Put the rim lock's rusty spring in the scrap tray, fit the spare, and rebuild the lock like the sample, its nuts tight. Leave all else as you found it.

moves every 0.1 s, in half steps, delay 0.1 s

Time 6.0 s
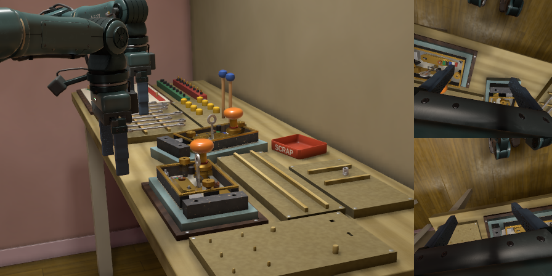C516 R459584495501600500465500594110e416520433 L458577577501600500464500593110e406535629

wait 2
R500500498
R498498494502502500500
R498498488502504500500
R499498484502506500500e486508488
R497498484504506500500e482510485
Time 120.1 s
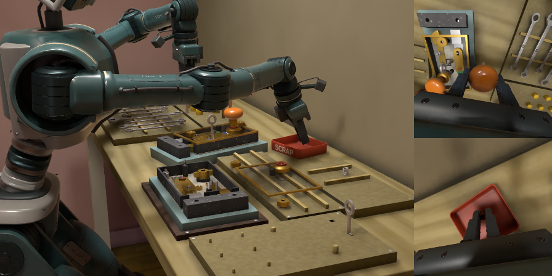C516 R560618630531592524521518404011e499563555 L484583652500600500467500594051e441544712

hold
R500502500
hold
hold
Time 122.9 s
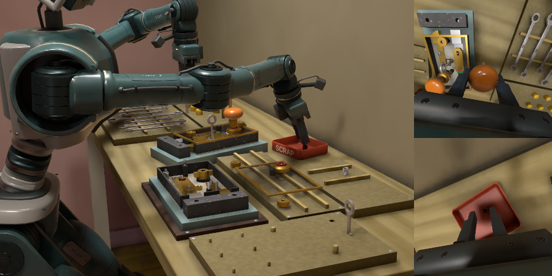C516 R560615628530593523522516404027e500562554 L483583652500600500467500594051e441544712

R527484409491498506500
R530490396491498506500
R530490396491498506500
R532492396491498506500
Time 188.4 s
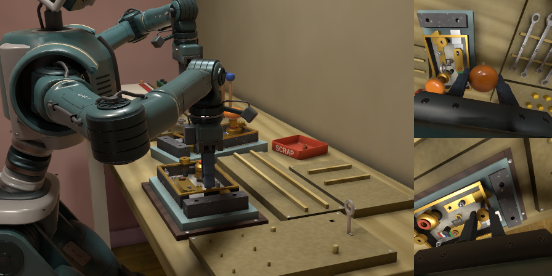C516 R498607529500600500503500400023e467559462 L483583652500600500467500594051e441544712

R502500502500610500500e503496504
R502500502500610500500
R502500502498612500500
R502500502498612500500
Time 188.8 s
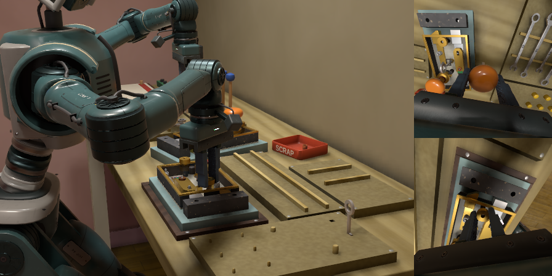C516 R499607530500600501428501430023e466559461 L483583652500600500467500594051e441544712

R502500502500610500500e502494502
R502500500500602500500
R502500500500564500500
hold
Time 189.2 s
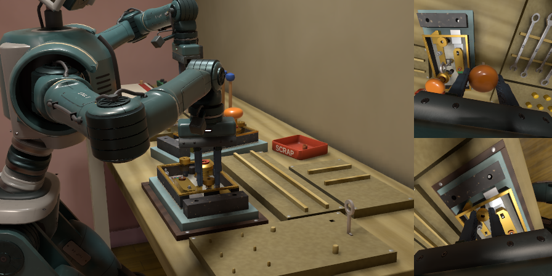C516 R499607530501600500400501505023e466559461 L483583652500600500467500594051e441544712

R500500500500504500500
hold
hold
R500500500500454500510
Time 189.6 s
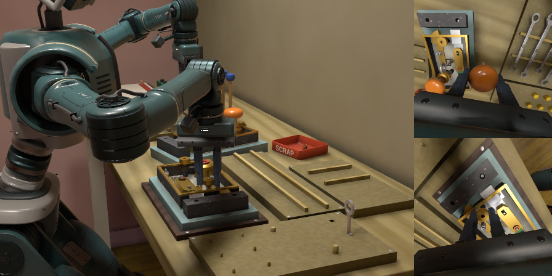C516 R499607530501600500401501515023e466559461 L484583652500600500467500594051e441544712

R500500500500408500508
R500500500500392500500
R500500500500390500500
R500502500500388500500
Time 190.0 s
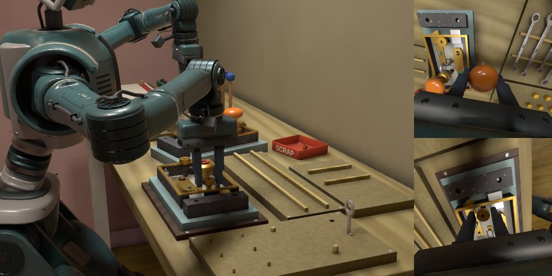C516 R499607530501600501408501462031e466559461 L484583652500600500467500594051e441544712

R500500500500390500500e502494502
R500500502500390500500
R500500500500390500500
R500500500500390500500
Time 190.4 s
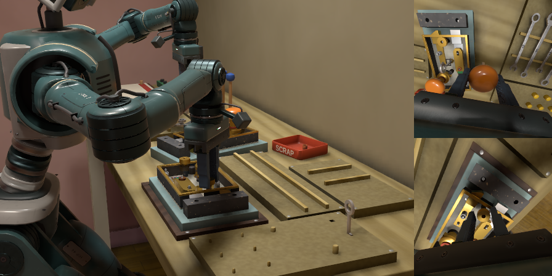C516 R499607530500600500467500406031e467559462 L483583652500600500467500594051e441544712

R500500500500390500500
R500500500500390500500
R500500500500390500500e500494498
R500500500502390502500
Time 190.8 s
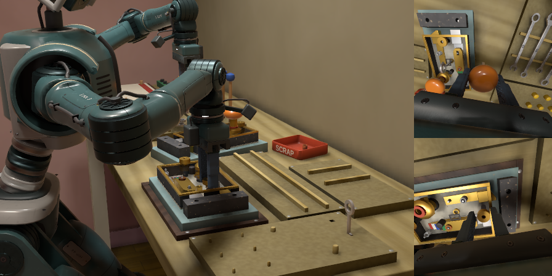C516 R499607530500600500538500408031e467560462 L484583652500600500467500594051e441544712

R500500500502390502500
R500500500500390500500
R500500500500390498500
R500500500500390500500
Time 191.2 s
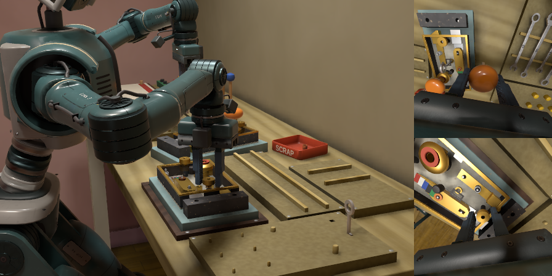C516 R499607530499600500597500476031e467559462 L484583652500600500467500594051e441544712

R500500498500390502500
R500500500500390500500e500492498
R500500500502390500500
R500500500500390500500
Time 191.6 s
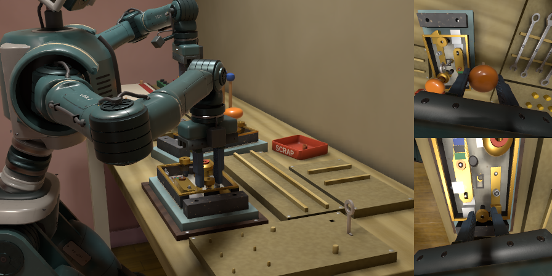C516 R499607530500600499583500556031e467559462 L484583652500600500467500594051e441544712

R500500500500390500500
R500500500500390500500
R500500500500390500500
R500500500500390502500
